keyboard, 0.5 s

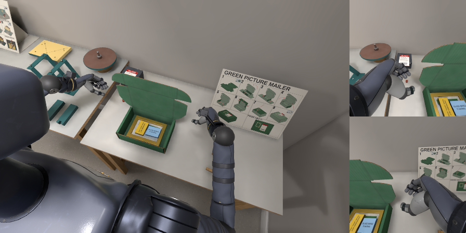R 130 669 410, -54 77 34, 53 0 84, 32, tips 15 24 124, 21 70 125, 4 70 125, -13 71 122, -27 73 109. L -321 670 554, 64 77 -4, -6 0 -100, 31, tips 15 -24 124, 21 -70 125, 4 -70 126, -12 -70 122, -27 -72 110. Base. Camera 885, 4 85 52, 100 -4 0

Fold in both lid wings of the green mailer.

R> a1 f4 w27 i4 e3 j6 x1 L> d18 f3 w23 k1 q3 l7 x1
